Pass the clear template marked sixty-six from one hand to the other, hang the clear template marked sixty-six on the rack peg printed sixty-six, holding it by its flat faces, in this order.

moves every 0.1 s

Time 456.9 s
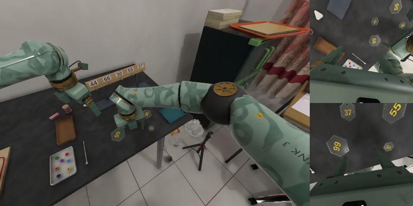C546 R473626322499600503590499544082e537549294 L432592328507599508587498452089e374546277

R484495497508502504500 L481491515500500501460
R480495497511503505500 L478489517500500500460
R477494497513503506500e494500499 L480490515500500500465
R476494497514502506500 L485493511
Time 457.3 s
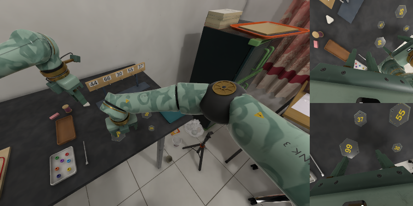C546 R465624321493598517591499541082e536548294 L424589334507599508587498451030e374545276

R477497496513502506500 L493496505
R478500497512502506500
R483504497509502505500e492508496 L499499500
R489507497506501503500e495513497
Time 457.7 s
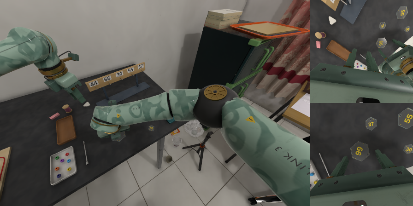C546 R456625320486593534593500538082e532550292 L422588336507599508587498451030e374545276

R494505499504501502500e498510498
hold
R500499499500500500500
hold
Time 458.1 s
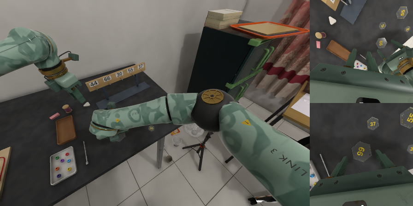C546 R455626320485592536593500537082e532552292 L422588336507599508587498451030e374545276

hold
hold
R499505502500501500500e500512498
R498512505500502500500e499525496
R498516506500502500500e499531494
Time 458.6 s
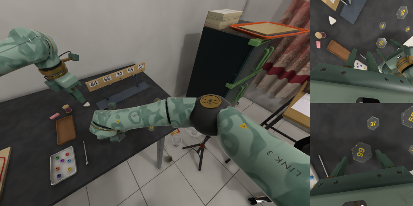C546 R454628321486592536593500536082e531557291 L422588336507599508587498451030e374545276

R498515506e499532492
R499511504501501500500e499526492
R500508502e499519493
R500504501e499510496
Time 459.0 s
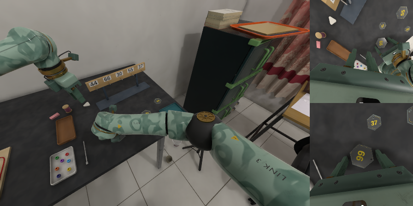C546 R454633323486592537594500535082e531568288 L422588336507599508587498451030e374545276

Re499504499
R500501501500500499468
hold
hold
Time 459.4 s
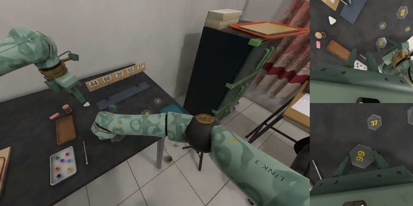C546 R454633323487592536594500535065e531569287 L422588336507599508587498451030e374545276

hold
R501501500
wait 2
R501491501501499499500 L504499500500502500500
R502479502502497497500e501478507 L508497502499504500500
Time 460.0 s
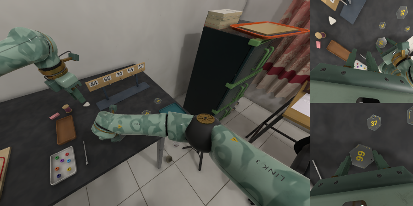C546 R454633323487592537594500535065e531568288 L422588336507599508587498451030e374545277

R504467503504494494500 L512495503499507500500
R506460504506490491500 L515494504498509500500
R507457506507488490500 L517493504498510500500
R508459507508488490500 L519492505498511500500
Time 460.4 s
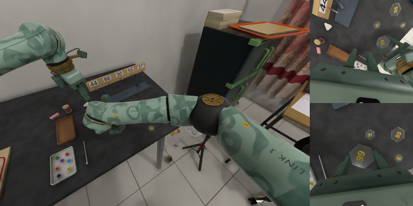C546 R456616325492590543587486547065e532554292 L428586338508600504580496440030e378544282

R508464507508488489500 L520492505497512500500
R508469507508488489500 L520492506497512500500
R508477507507488489500e500471499 L520492506497512500500
R509484508507487489500 L520492505498511500500
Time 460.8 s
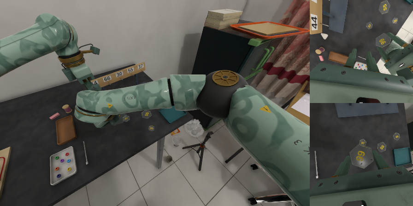C546 R460603328497585553574466559065e532540292 L437582340508600498568493427030e385543290

R509489508508487489500 L520492505498511500500
R509492508508488490500 L520493505497512499500
R509493509508488490500 L519492506497512499500
R509493508508488489500 L519492506498512500500
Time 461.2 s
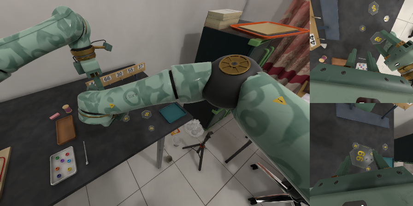C546 R463600332499579562555449566065e533534292 L445579343508599492554489417030e393541296

R509493507508488489500 L520492505498512500500
R509492507508488489500 L520492505497512500500
R508492508507488490500e500483497 L519492505497511500500
R508493508507488490500e501481496 L519492505498511500500
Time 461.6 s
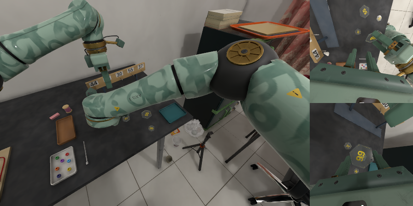C546 R467597335499572570536435567065e534528291 L453576346507599488540486410030e402539302

R508493507508487489500e502485497 L519492505498512500500
R509493507508488489500 L520491506498512500500
R509493508508488490500 L520492506498512500500
R508492508508488490500 L519493505498512500500
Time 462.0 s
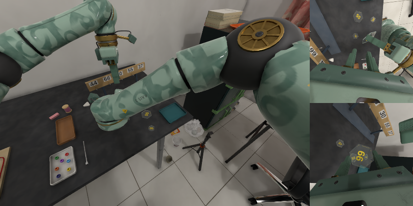C546 R470594339496564577512424563065e535521290 L461573348504598483524482404030e413535307

R508493507507488489500 L519492505497512500500
R508493507507487489500 L519491505497512500500e528488506
R508493507508487490500 L519492505498512500500e528488505
R508492507508488490500 L520493505498511500500e529490504
